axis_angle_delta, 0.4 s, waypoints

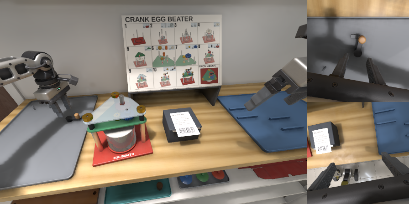R 376 -300 227, 34 6 -94, 18 -98 0, 110. L 548 363 64, -1 0 -100, -100 9 1, 42. Base. Camera 127 -2 421, 80 -2 -60, -2 -100 0

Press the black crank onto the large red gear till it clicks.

right position: 0.0 0.0 0.0; rotation: -0.49 0.69 0.53 0.2
left position: 0.0 -0.2 -0.7; rotation: 0.03 -0.34 0.94 2.0
base: 0.0 0.0 0.0
